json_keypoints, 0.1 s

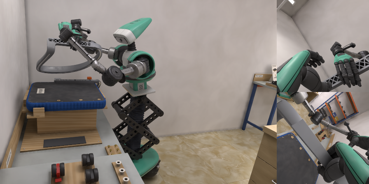R 477 -4 544, 28 21 -94, -21 96 15, 0, tips 16 33 121, 22 49 125, 5 40 122, -13 47 122, -27 52 110. L 531 72 644, 0 -86 -50, 2 50 -86, 60, tips 15 -10 124, 21 -84 125, 4 -84 125, -12 -85 122, -27 -87 109. Base. Camera 612 1533 739, -37 -88 -30, -93 35 10
{"right": {"points": [443.3, -29.0, 656.7, 479.3, -13.3, 542.8, 475.1, 6.0, 545.9], "thumb": [16.2, 33.2, 121.0], "index": [21.6, 48.5, 124.7], "middle": [4.5, 40.3, 121.5], "ring": [-12.7, 47.3, 121.8], "little": [-27.2, 51.5, 110.2]}, "left": {"points": [531.3, 175.8, 704.9, 532.0, 92.4, 609.9, 530.2, 52.1, 678.8], "thumb": [15.2, -9.6, 124.1], "index": [21.0, -84.5, 125.3], "middle": [4.1, -84.4, 125.0], "ring": [-12.5, -84.8, 121.8], "little": [-27.1, -86.9, 108.7]}, "base": [0.0, 0.0, 0.000]}

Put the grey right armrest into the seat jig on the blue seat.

{"right": {"points": [442.0, -27.9, 658.4, 479.1, -13.7, 544.7, 474.8, 5.7, 547.5], "thumb": [15.3, 50.5, 117.4], "index": [18.0, 27.4, 114.1], "middle": [4.6, 39.8, 121.2], "ring": [-12.7, 47.2, 121.8], "little": [-25.6, 45.3, 107.8]}, "left": {"points": [528.8, 166.4, 703.8, 531.3, 84.5, 608.5, 529.6, 45.0, 671.5], "thumb": [15.2, -13.6, 124.1], "index": [21.0, -82.0, 125.3], "middle": [4.1, -82.9, 125.0], "ring": [-12.5, -81.8, 121.8], "little": [-27.1, -83.9, 108.8]}, "base": [-0.1, 0.0, 0.000]}
